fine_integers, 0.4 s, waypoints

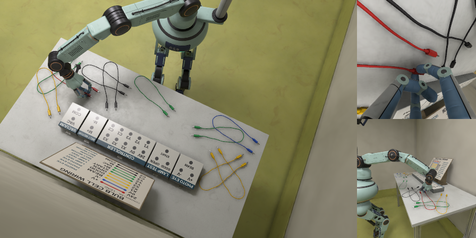R 419 -456 19, 23 44 -87, 41 76 50, 17, tips 0 28 99, 11 2 142, -11 2 142. Base. Camera 990 -76 1531, -31 8 -95, -10 99 11
41887,-45634,1938,7095,28399,7582,1742,0,2800,9906,1054,219,14195,-1111,239,14180,0,0,0

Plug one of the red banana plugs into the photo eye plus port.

41615,-46029,7646,7166,28506,7418,248,0,2795,9964,-229,87,13479,174,74,13468,-1,13,0
